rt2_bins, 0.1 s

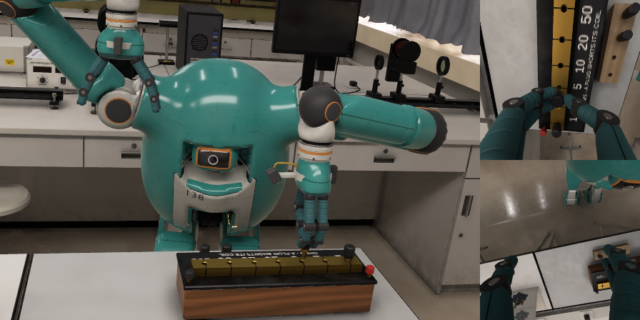R 308 -208 293, 0 0 -100, 0 100 0, 126, tips 0 -75 146, 12 74 147, -12 74 147. L 545 158 133, 4 1 -100, -98 -18 -4, 9, tips 0 13 144, 12 -13 146, -12 -14 146. Base. Camera 1522 -33 603, -94 6 -32, 3 100 9

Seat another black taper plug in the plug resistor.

0 128 128 128 128 128 128 0 128 128 128 128 128 128 128 128 128 128 128 128 128 127 128 255 128 128 128 128 128 128 128 128 128 128 128 128
